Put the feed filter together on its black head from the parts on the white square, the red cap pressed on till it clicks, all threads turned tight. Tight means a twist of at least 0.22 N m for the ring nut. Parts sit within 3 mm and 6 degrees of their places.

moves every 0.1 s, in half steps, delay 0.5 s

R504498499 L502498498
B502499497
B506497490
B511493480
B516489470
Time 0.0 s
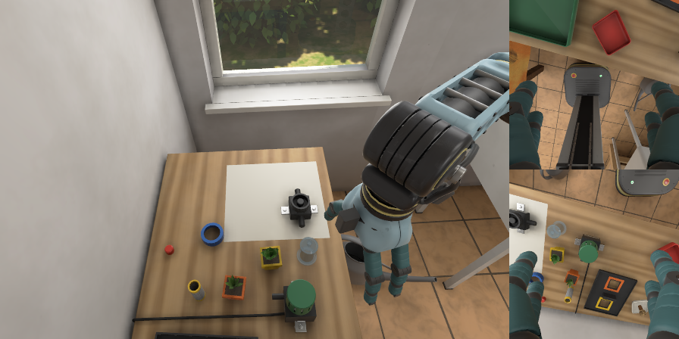C552 R532609296500600500528500404112t519434631i519566631m481566631r481434631e593571340 L542605211500600500472500596112t519566631i519434631m481434631r481566631e583563147

R498502502 B522485460
B527482451
L502500500 B531479443
B535476436
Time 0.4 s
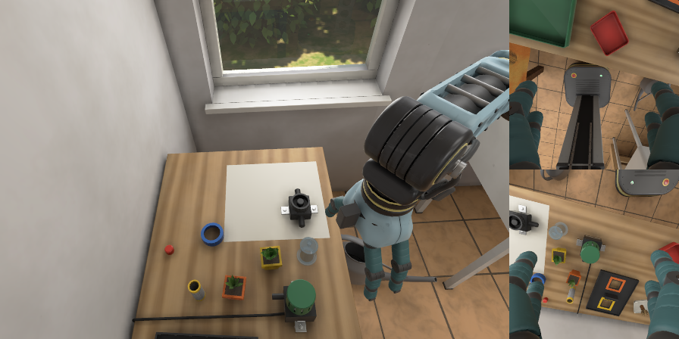C552 R533608298500600500526500403112t519434631i519566631m481566631r481434631e593571340 L541605213500600500474500597112t519566631i519434631m481434631r481566631e581563148

B538473430
B540471425
B542470422
B543469419
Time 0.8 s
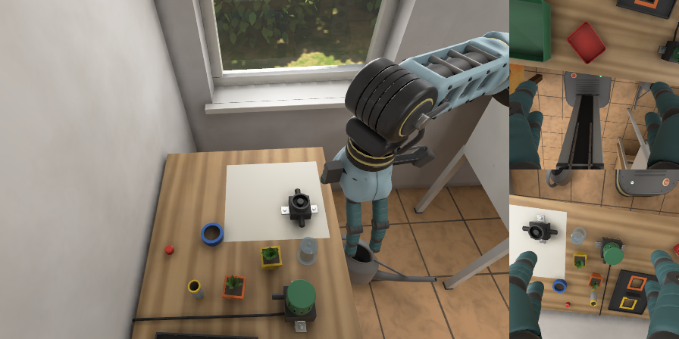C552 R531609316500600500513500401112t519434631i519566631m481566631r481434631e596571349 L528605230500600500486500599112t519566631i519434631m481434631r481566631e563563159

B544469418
B544469418
B543469420
B541470423
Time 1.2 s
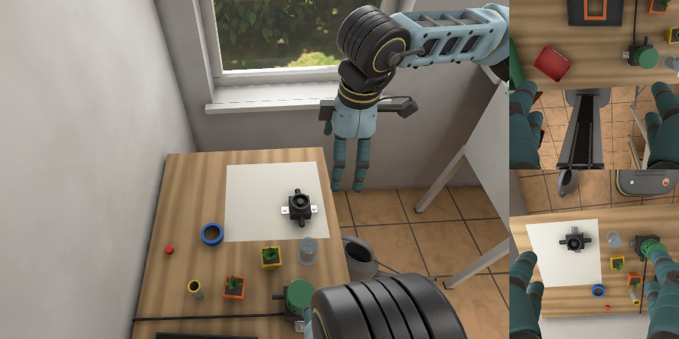C552 R534609345500600500492500400112t519434631i519566631m481566631r481434631e605571363 L513605261500600500508500600112t519566631i519434631m481434631r481566631e534563184

B539472427
B536475432
B533477438
B529480446
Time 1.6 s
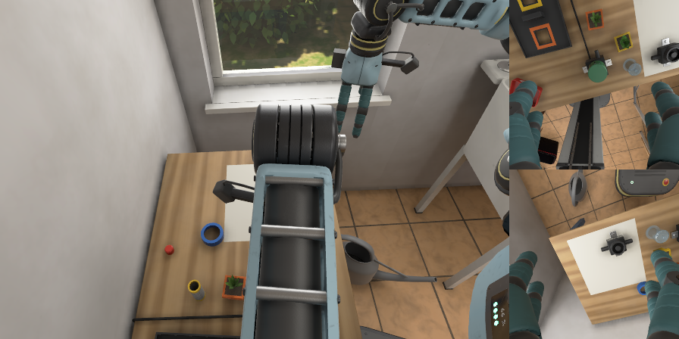C552 R545609377500600500468500405112t519434631i519566631m481566631r481434631e618571377 L504605301500600500531500595112t519566631i519434631m481434631r481566631e506563220

B525483455
B520487464
B515491473
B510494483
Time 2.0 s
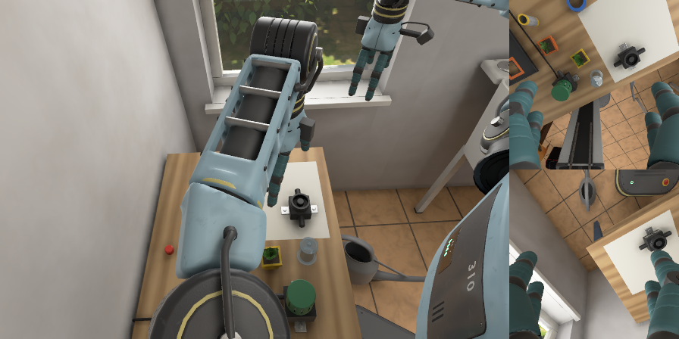C552 R561609402500600500449500414112t519434631i519566631m481566631r481434631e633571386 L505605336500600499551500586112t519566631i519434631m481434631r481566631e489563258

B504497493
hold
hold
hold
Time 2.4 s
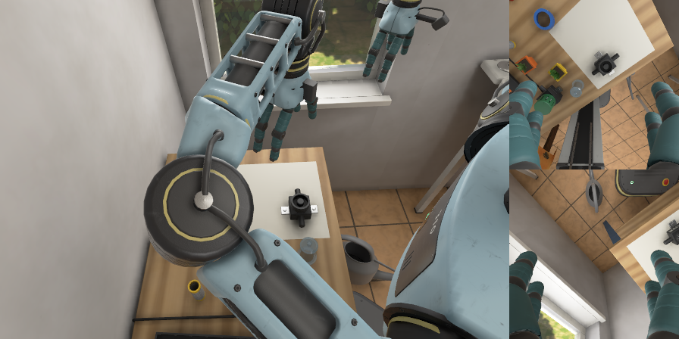C552 R573609415500600500439500421112t519434631i519566631m481566631r481434631e643571391 L509605357500600499561500579112t519566631i519434631m481434631r481566631e482563284

hold
hold
L490510484500496500500t500488500i500512500m500512500r500488500
L477522466500490500500
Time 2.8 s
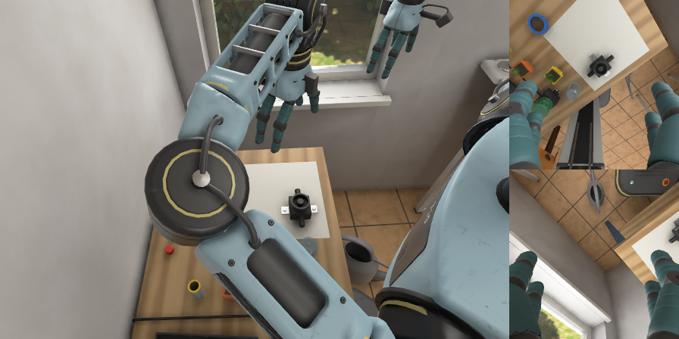C552 R575609416500600500437500422112t519434631i519566631m481566631r481434631e645571392 L510605359500600500563500578112t519566631i519434631m481434631r481566631e481563289

L460540445500482500500t500489500i500511500m500511500r500489500
L445554428500476500500t500489499i500510499m500510499r500490499
L436566419500470500500t500489500i500511500m500511500r500489500
L433572414500468500500t500489500i500511500m500511500r500489500
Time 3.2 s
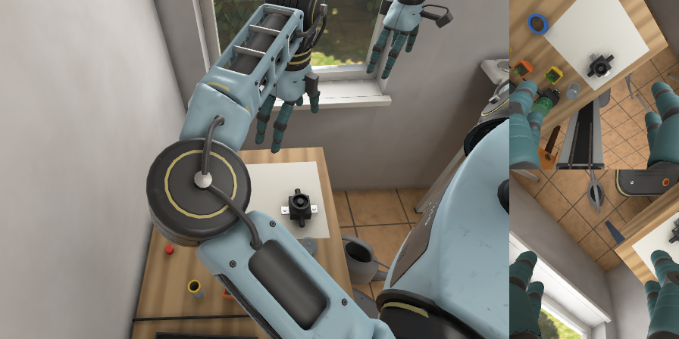C552 R575609417500600500437500422112t519434631i519566631m481566631r481434631e645571392 L510605360500600500563500578112t519566631i519434631m481434631r481566631e482563289

L433574410500468500500t500488500i500512500m500512500r500488500
L431576410500468500500t500488500i500511500m500511500r500489500
L431576410498468500500t500494500i500511500m500511500r500489500
L431578412498468500500t500495500i500505500m500505500r500495500
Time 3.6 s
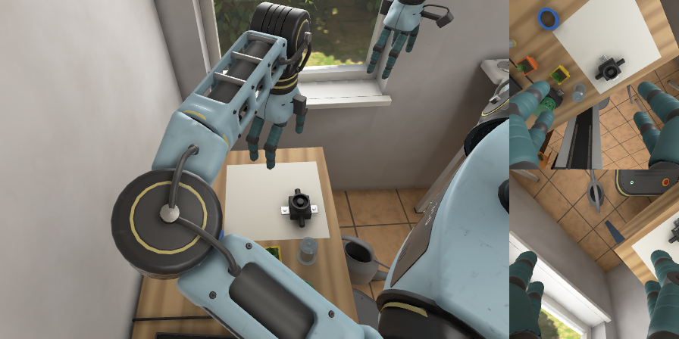C552 R575609416500600500437500422112t519434631i519566631m481566631r481434631e645571392 L503612351500600500554500584085t519550631i519449631m481449631r481551631e475565282

L431578414498468500500i500505500m500505500r500495500e481534406
L431578414500468500500t500496499i500504499m500504499r500496499e489534407
L433578414500468500500t500492499i500512498m500512498r500488498
L433582414500468500500t500497499i500504499m500504499r500496499
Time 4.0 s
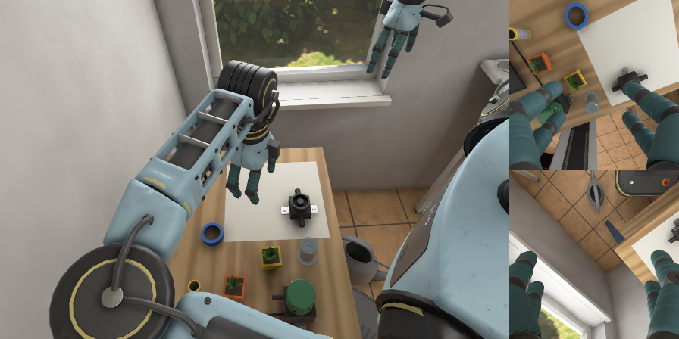C552 R575609416500600500437500422112t519434631i519566631m481566631r481434631e645571392 L491625337500600501538499593058t519535631i519462631m481462631r481539631e466571266

L432584416498468502500t500502500i500499500m500499500r500501500
L434586421498468502500t500504501
L442584430498472502500
L453578440500474502500
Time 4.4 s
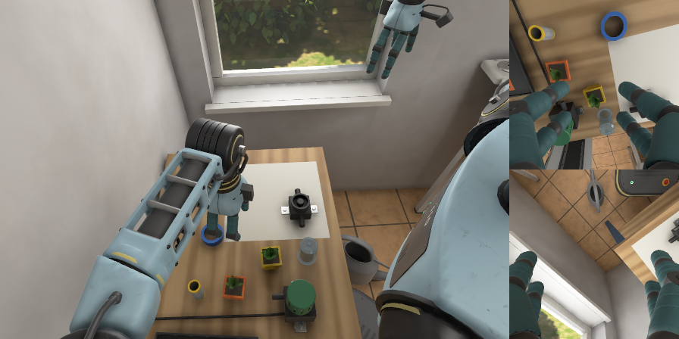C552 R575609416500600500437500422112t519434631i519566631m481566631r481434631e645571392 L480638323500600501520499598048t519532631i519468631m481468631r481532631e462577250

L468562458500480502500
L482544475
L494526489500494500500
L499512496
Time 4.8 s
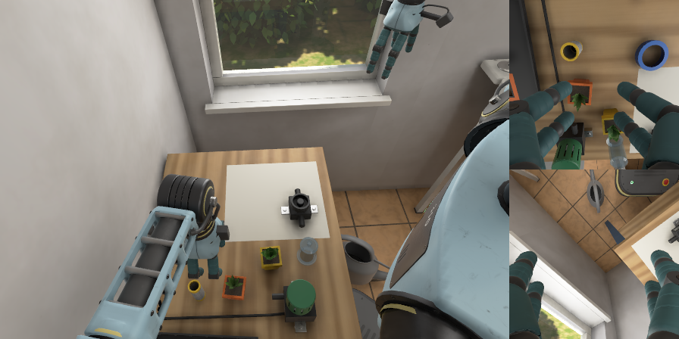C552 R575609416500600500437500422112t519434631i519566631m481566631r481434631e645571392 L468653309501600500501500600046t519531631i519469631m481469631r481531631e462584235

L500504498500498500500
hold
L500498498
hold
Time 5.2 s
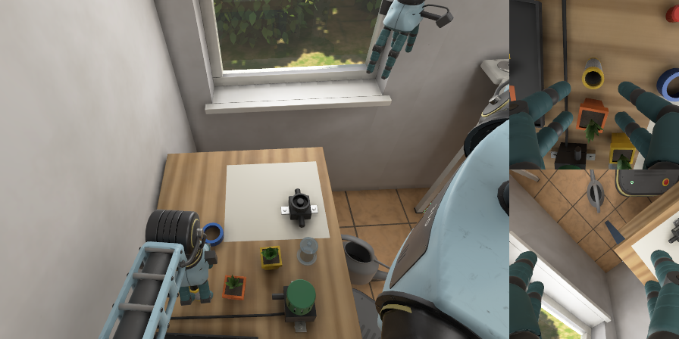C552 R575609416500600500437500422112t519434631i519566631m481566631r481434631e645571392 L463663303500600500490500600047t519532631i519469631m481469631r481531631e464589229

hold
hold
L503498496
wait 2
L500498498
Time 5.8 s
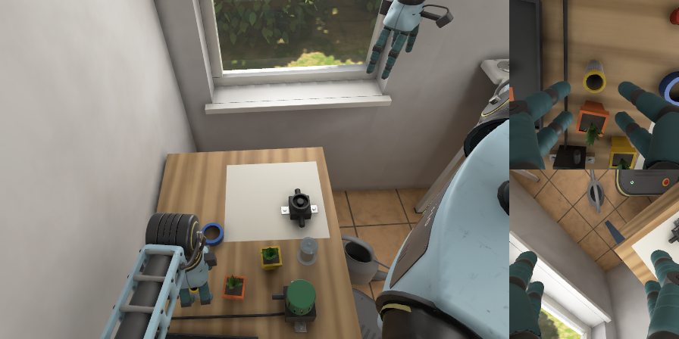C552 R575609416500600500437500422112t519434631i519566631m481566631r481434631e645571392 L463664303500600500489500599047t519532631i519469631m481469631r481531631e464590229

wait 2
L502514500
L502528500
L502536500e496504510
L502532500
L502522498
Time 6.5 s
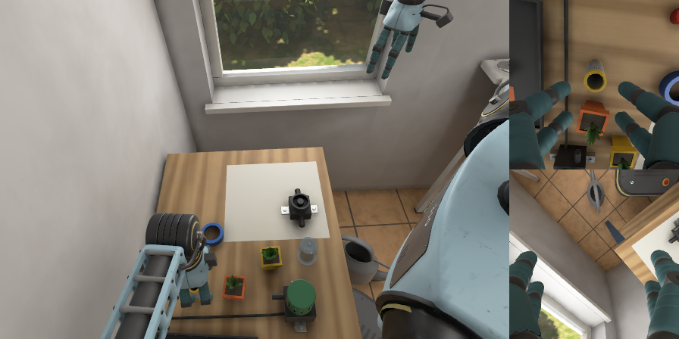C552 R575609416500600500437500422112t519434631i519566631m481566631r481434631e645571392 L463664302500600500489500599047t519532631i519469631m481469631r481531631e464589228

hold
hold
hold
hold
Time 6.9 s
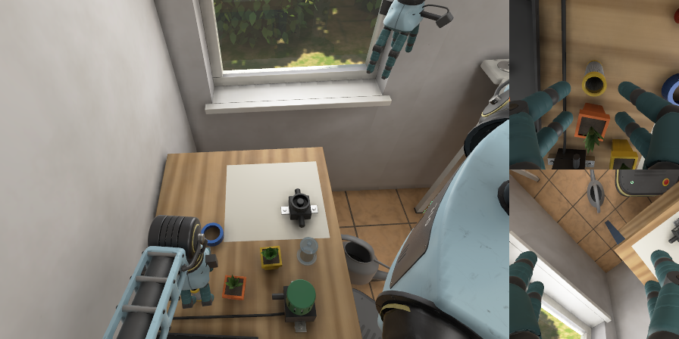C552 R575609416500600500437500422112t519434631i519566631m481566631r481434631e645571392 L463667303500600500489500599047t519532631i519469631m481469631r481532631e463590229

Lt500488500i500511501m500511501r500489501
hold
Lt500487500i500512500m500512500r500488500
Lt500488500i500513500m500513500r500487500
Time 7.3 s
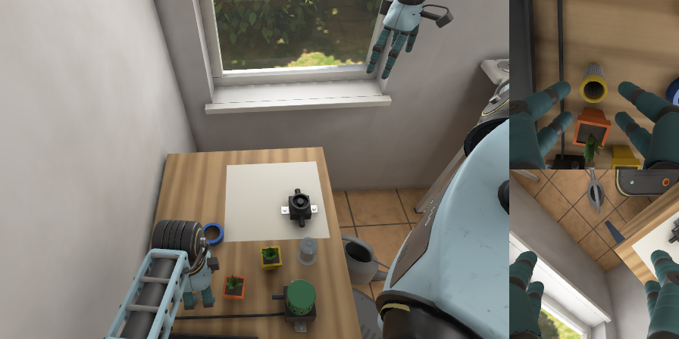C552 R575609416500600500437500422112t519434631i519566631m481566631r481434631e645571392 L463670303500600500489500599047t519532631i519469631m481469631r481532631e463591230

Lt500496499i500505499m500505499r500495499
Lt500493497i500513495m500511496r500489496
Lt500488494i500522490m500516492r500484492
Lt500486493i500524489m500517491r500483491
L502488498t500483493i500524489m500514493r500486493
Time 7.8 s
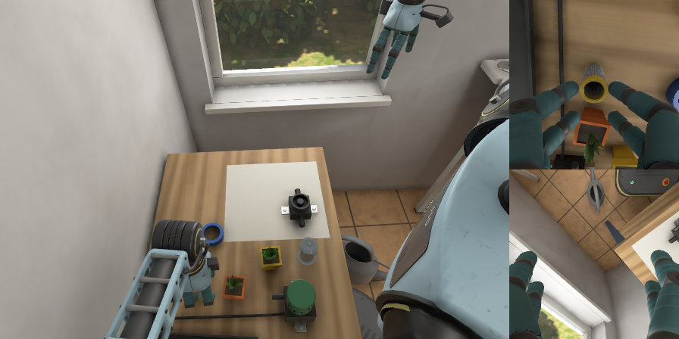C552 R575609416500600500437500422112t519434631i519566631m481566631r481434631e645571392 L463670303500600500489500599026t519521631i519478631m481478631r481522631e463591230

L502468498t500484494i500524490m500510496r500490496
L509440506502496502500m500509496r500491496
L521414518502492500500
L539402535500490500500
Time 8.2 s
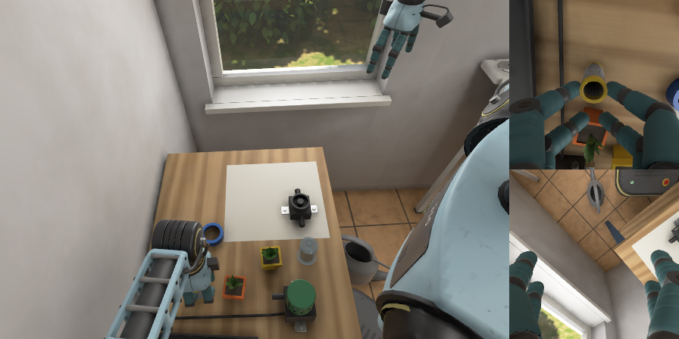C552 R575609416500600500437500422112t519434631i519566631m481566631r481434631e645571392 L463670303500600500489500599021t519518631i519481631m481490628r481510628e463591230

L560406554500490500500
L578422569498490500500e487460579
L590440581500488500500e489462595
L598460587500488498500e494466611
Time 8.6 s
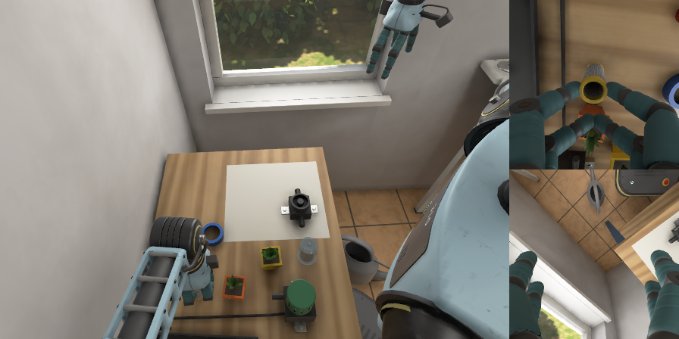C552 R574609416500600500437500422112t519434631i519566631m481566631r481434631e645571392 L463666303500600500489500599020t519518630i519481631m481494627r481506627e463590229

L603474589500488498500
L605486592500488498500
L605496592500488498500
L605504592502488498500
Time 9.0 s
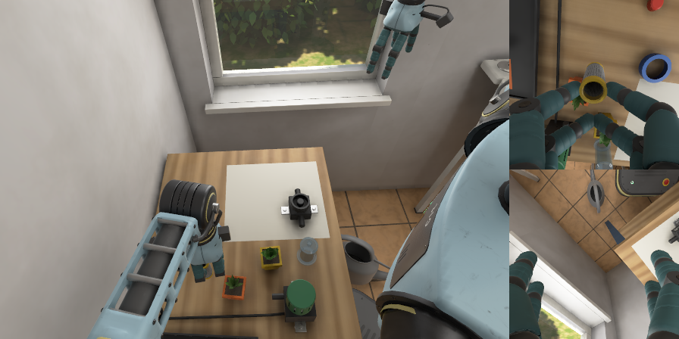C552 R575609416500600500437500422112t519434631i519566631m481566631r481434631e645571392 L471650311499600500483499599020t519517630i519481631m481494627r481506627e462584236

L605510592502488498500
L605516592502488498500
L603522591502488500500
L600530587502488500500
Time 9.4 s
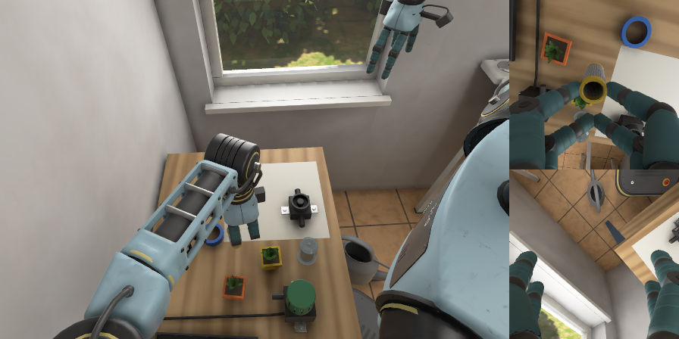C552 R575609416500600500437500422112t519434631i519566631m481566631r481434631e645571392 L488645326499600499476500597020t519517630i519481631m481494627r481506627e462579255

L592534582502488500500
L578534569504490499500
L557532552
L534530530504496499500
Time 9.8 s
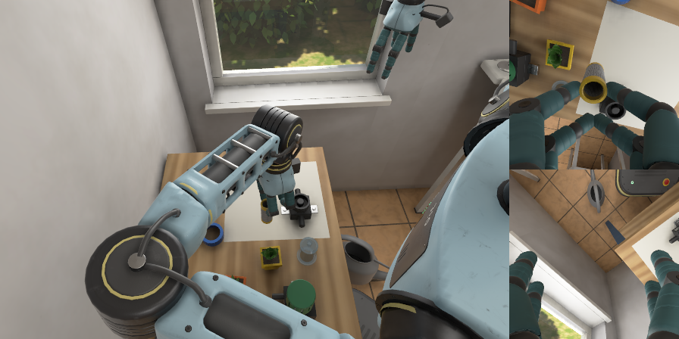C552 R575609416500600500437500422112t519434631i519566631m481566631r481434631e645571392 L505646342500600499469501595020t519517630i519481631m481494627r481506627e468579277

L516526513
L506518503
L502510500
hold
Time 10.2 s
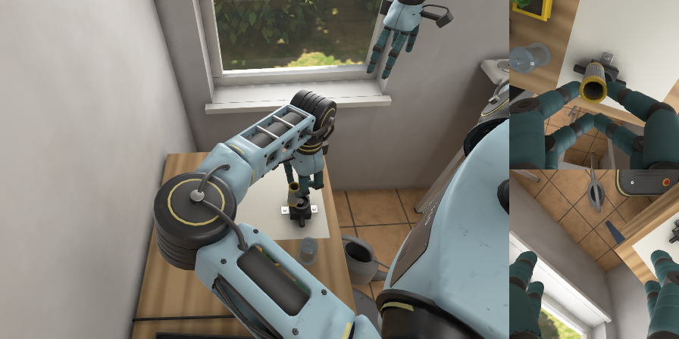C552 R575609417500600500437500422112t519434631i519566631m481566631r481434631e645571392 L521651356499600499463501593020t519517630i519481631m481494627r481506627e478582294

hold
hold
hold
hold
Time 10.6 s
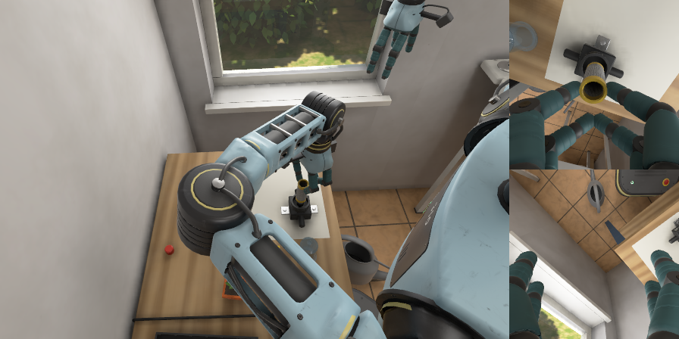C552 R575609416500600500437500422112t519434631i519566631m481566631r481434631e645571392 L525656360500600500461500592020t519517630i519481631m481494627r481506627e482585299

Lt500485495i500525489
L499500496
hold
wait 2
L501502496
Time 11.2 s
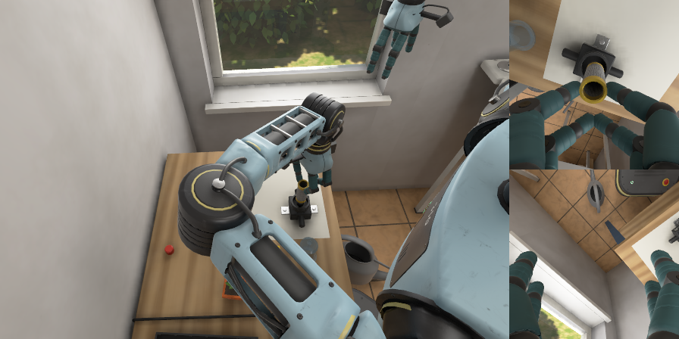C552 R575609416500600500437500422112t519434631i519566631m481566631r481434631e645571392 L525656360500600500462500592020t519517630i519481631m481494627r481506627e482585299

L501504496
L501510496
L501514496
L501516496
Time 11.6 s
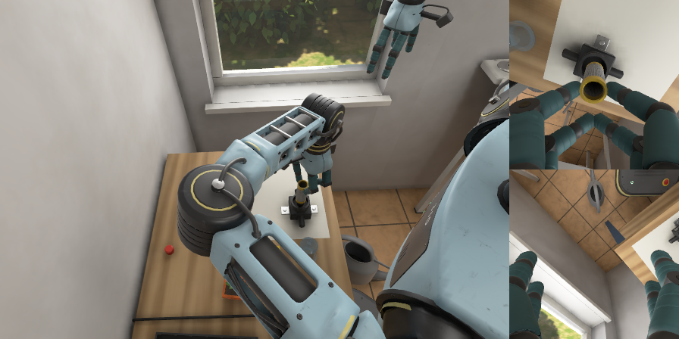C552 R575609416500600500437500422112t519434631i519566631m481566631r481434631e645571392 L525656360500600500462500592020t519518631i519481631m481494627r481506627e482585299

L501516496
L501514496
L500512498
L500510498
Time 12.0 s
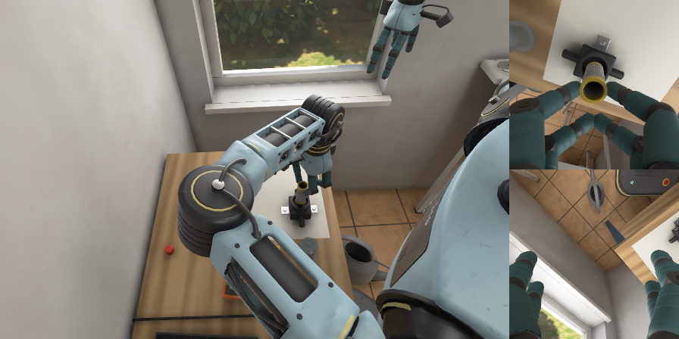C552 R575609416500600500437500422112t519434631i519566631m481566631r481434631e645571392 L525657360500600500462500592020t519518631i519481631m481494627r481506627e482586299

L500508498
hold
hold
hold
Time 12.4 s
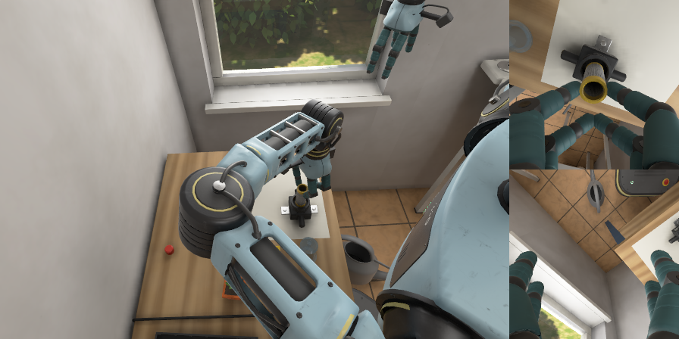C552 R575609416500600500437500422112t519434631i519566631m481566631r481434631e645571392 L525660360500600500462500592020t519518631i519481631m481494627r481506627e482587299

L499500496500498500500t500492498i500513496m500505498r500495498
L498500498500496500500t500500501i500499500m500501500r500501500
L498500498500494500500t500502500i500498500m500498500r500502500
L500500498500494500500t500504499i500496500m500496500r500504500
L500500498500494500500t500510499i500490500m500485502r500514502
L500496498500494500500t500518499i500483499m500476503r500523503
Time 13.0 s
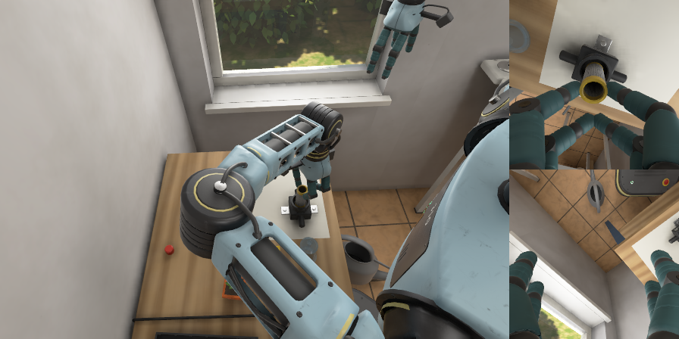C552 R575609416500600500437500422112t519434631i519566631m481566631r481434631e645571392 L525662360500600500462500592020t519518631i519481631m481494627r481506627e482588299

L501482496500494500500t500513500i500488499m500477503r500522503e502484500
L500464490m500484502r500516502
L499454469500494500500i500498500m500491501r500509501
L497452443500492500500r500505501
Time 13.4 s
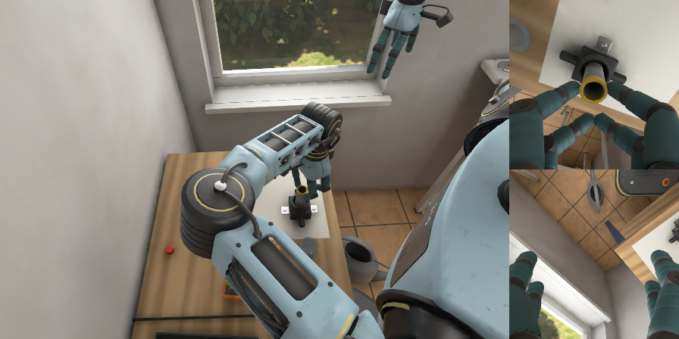C552 R575609416500600500437500422112t519434631i519566631m481566631r481434631e645571392 L525662360500600500459500591026t519520631i519478631m481492627r481508627e482588299

L494464414500490500500
L491478391500488500500m500498500
L491496377498486500500r500501500
L492510375498486500500
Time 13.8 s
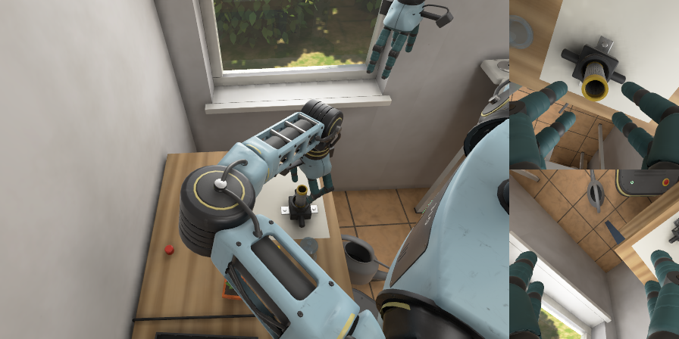C552 R575609417500600500437500422112t519434631i519566631m481566631r481434631e645571392 L525659360500600500456500590054t519535631i519465631m481470630r481530630e482586299

L494524388498488500500
L495530406498490500500
L497532433498492500500
L499526457498494500500
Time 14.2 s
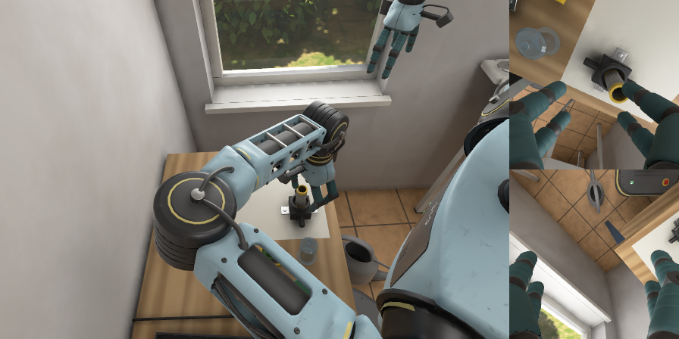C552 R575609416500600500437500422112t519434631i519566631m481566631r481434631e645571392 L524653348499600501452499587055t519536631i519464631m481466631r481535631e476580291

L500518478
hold
hold
hold
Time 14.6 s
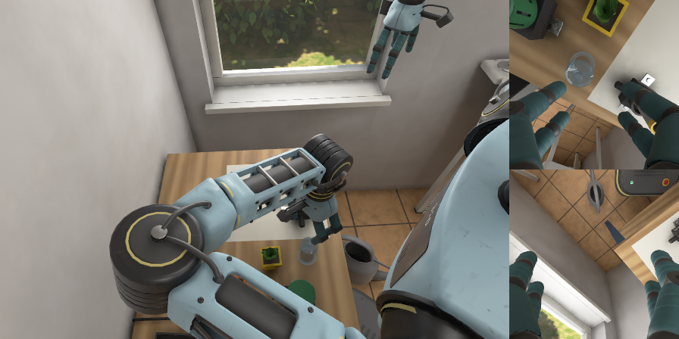C552 R575609416500600500437500422112t519434631i519566631m481566631r481434631e645571392 L523656329499600501445499584055t519536631i519464631m481465631r481535631e469580280

hold
L500514498
L500532500
L500548500
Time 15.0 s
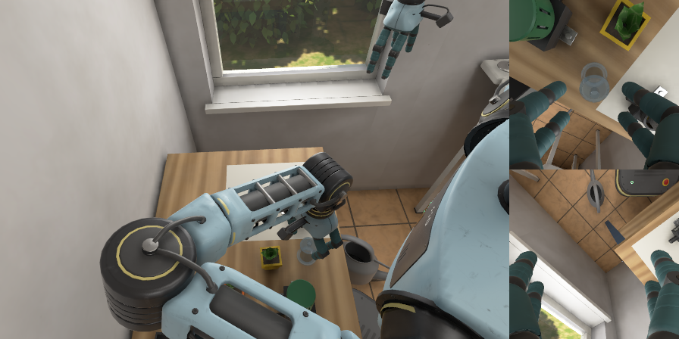C552 R575609417500600500437500422112t519434631i519566631m481566631r481434631e645571392 L523659324500600500443500582055t519536631i519464631m481465631r481535631e467581277

L500554498
L500550498
L501540496
L501524496
hold
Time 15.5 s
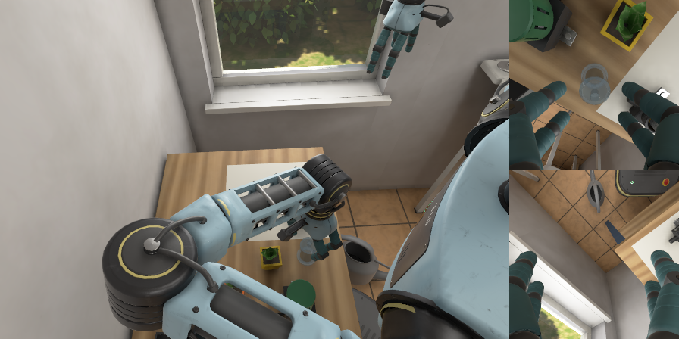C552 R575609416500600500437500422112t519434631i519566631m481566631r481434631e645571392 L522662324500600500443500582055t519536631i519464631m481465631r481535631e467582278

hold
L500500498
hold
hold
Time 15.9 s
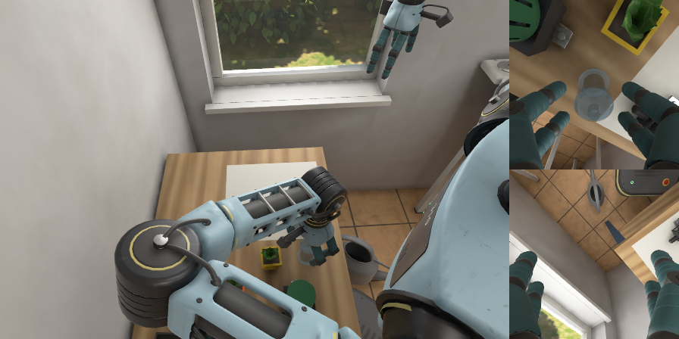C552 R575609416500600500437500422112t519434631i519566631m481566631r481434631e645571392 L522670325500600500443500582055t519536631i519464631m481465631r481535631e468587280

Lt500488500i500512500m500512500r500488500
hold
Lt500488500i500512500m500512500r500488500
Lt500489500i500512500m500512500r500487500
Lr500492500
Lt500495499i500509498m500508498r500491498
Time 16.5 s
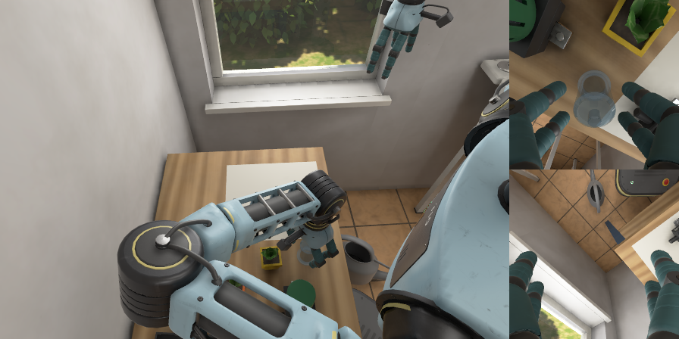C552 R575609416500600500437500422112t519434631i519566631m481566631r481434631e645571392 L522671324500600500443500582055t519535631i519464631m481465631r481535631e468587280

Lt500491496i500516494m500517493r500483493
Lt500485493i500525488m500527487r500473487
L500490498500498498500t500485493r500474487
L500470498500496498500
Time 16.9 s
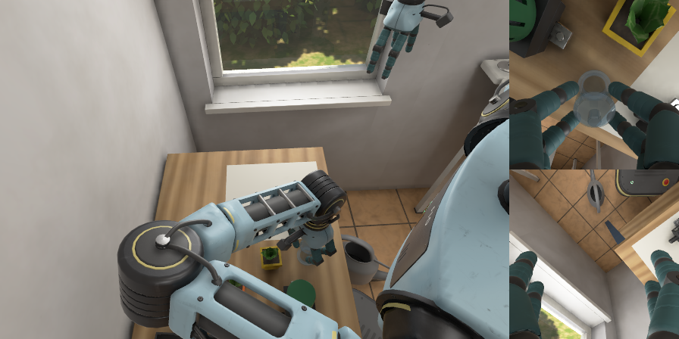C552 R575609416500600500437500422112t519434631i519566631m481566631r481434631e645571392 L522671324500600500443500582025t519520631i519479631m481479631r481521631e468587280

L499444506500490498500i500524488
L499420518500480500500m500525488e501460494
L498404536500472500500r500475488e508454503
L497398554500466500500t499486495i500526487m500527487r500472486e516452515
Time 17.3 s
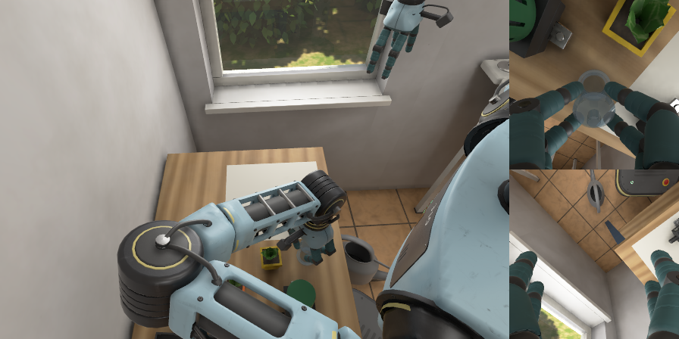C552 R575609416500600500437500422112t519434631i519566631m481566631r481434631e645571392 L522671324500600500443500582019t519517630i519482630m481482630r481518631e468587280

L497402572500464500500
L496410586500464500500t499486494
L495422596500464500500m500526487
L494436602500464500500
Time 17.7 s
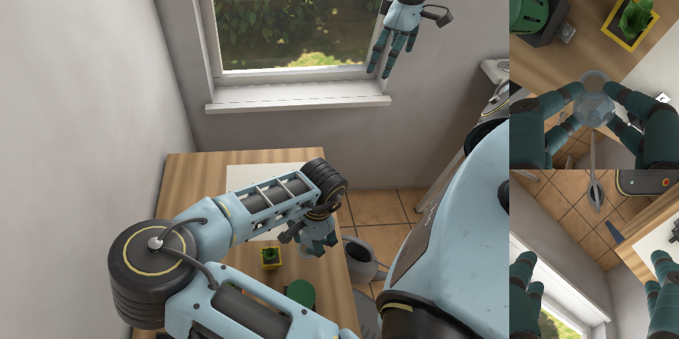C552 R575609416500600500437500422112t519434631i519566631m481566631r481434631e645571392 L522662326500600500437500578018t520516629i519483630m481482630r481518630e467584278

L495458596502468500500
L497484583502472500500
L497504558502480500500
L499518532502486500500
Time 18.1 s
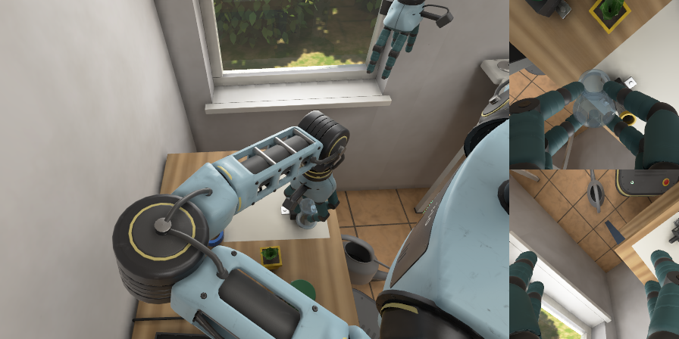C552 R575609416500600500437500422112t519434631i519566631m481566631r481434631e645571392 L522646339500600500423500563017t520516629i519483630m481483630r481517630e471577282

L498524512502492500500
L500526502
L498528498
L500530498
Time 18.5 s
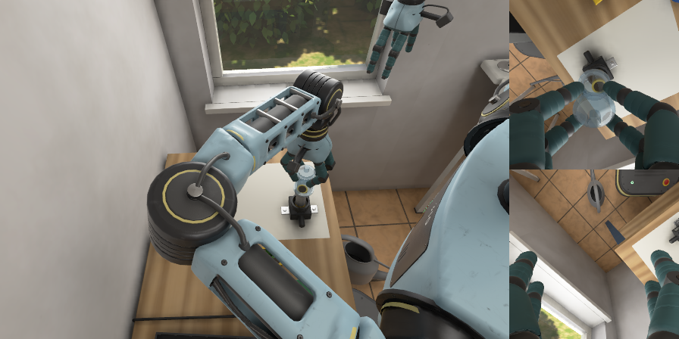C552 R575609417500600500437500422112t519434631i519566631m481566631r481434631e645571392 L521640355500600499412501548017t520516629i519483630m481483630r481517630e478575291

L500526498502500500500
L501516496
hold
hold
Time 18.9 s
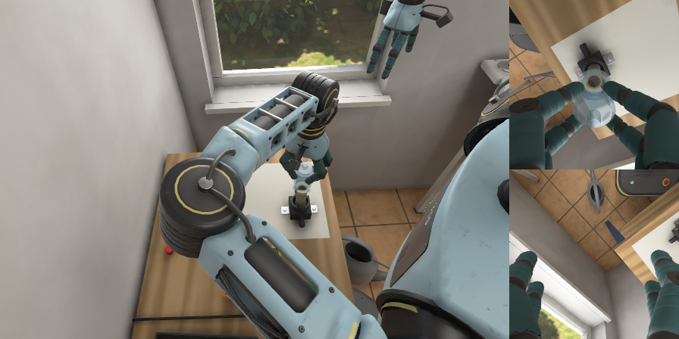C552 R575609416500600500437500422112t519434631i519566631m481566631r481434631e645571392 L521644358500600499410501544017t520516629i519483630m481483630r481517630e480577294

hold
Li501526487m501526487r501472486
L500500498i501526487m501526487r501472486
L502508498i501526487m501526487r501472486
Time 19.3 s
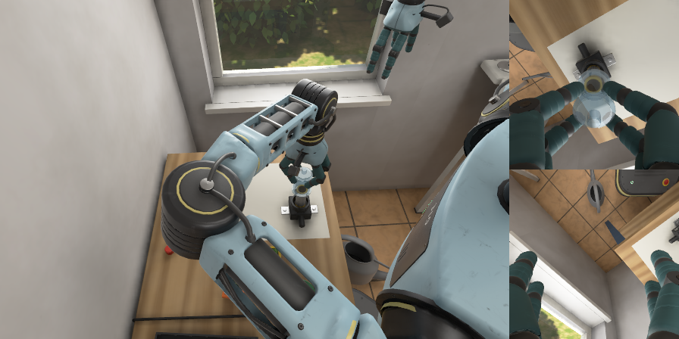C552 R575609417500600500437500422112t519434631i519566631m481566631r481434631e645571392 L521648358500600500410500544017t520516629i519483630m481483630r481517630e479579295

L502520498t498486495i501526487m501526487r501472486
L502532498i501526486m501526486r501472485
L500542498i501526486m501526486r501472485
L500546498i501526486m501526486r501472485
L500544498i501526487m501526487r501472485
L503534496i501526487m501526487r501472485
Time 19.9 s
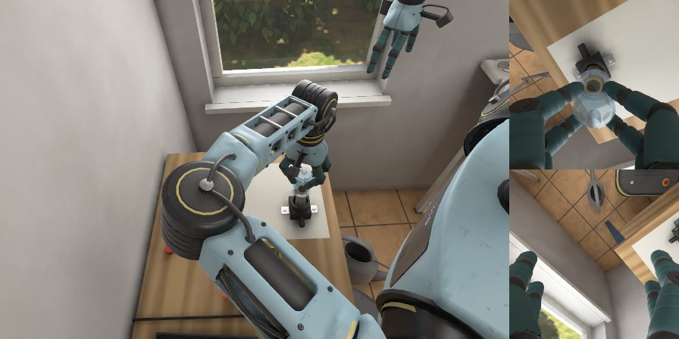C552 R575609416500600500437500422112t519434631i519566631m481566631r481434631e645571392 L521648358500600500410500544017t520516629i519483630m481483630r481517630e479579295

L501526496i502526487m502526487r501472485
L500518498i502526487m502526487r502472485
L500512498i502526487m502526487r502472485
L500510498i502526487m502526487r502472485
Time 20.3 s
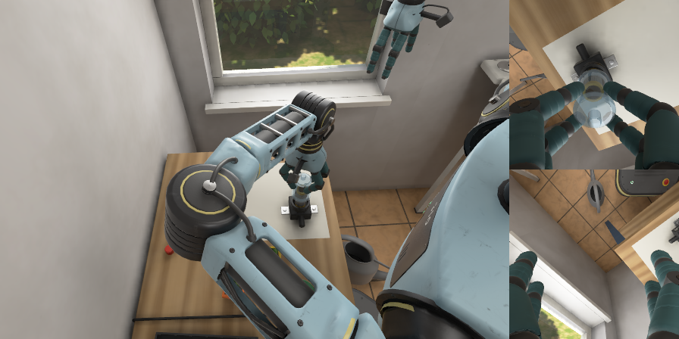C552 R575609416500600500437500422112t519434631i519566631m481566631r481434631e645571392 L521655358500600500410500544018t519517629i519483630m481483630r481518630e480582296

Li502526487m502526487r502472485
L500504498i502526487m502526487r502472485
Li502526487m502526487r502472485
Li502526487m502526487r502472485
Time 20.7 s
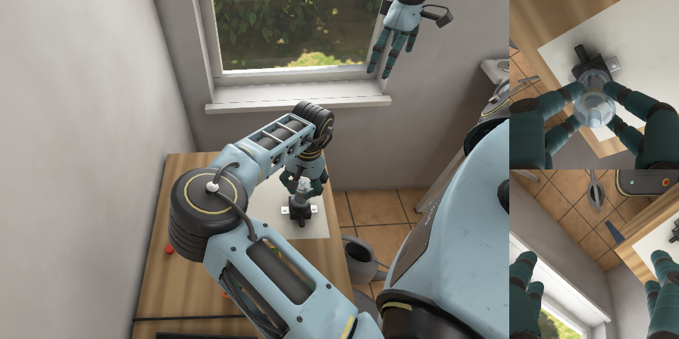C552 R575609416500600500437500422112t519434631i519566631m481566631r481434631e645571392 L521660358500600500410500544018t519517629i519483630m481483630r481518630e480584296

Li502526487m502526487r502472485
Li502526487m502526487r502472485
Li502526487m502526487r502472485
L500498498i502526487m502526487r502472485
Li502526487m502526487r502472485
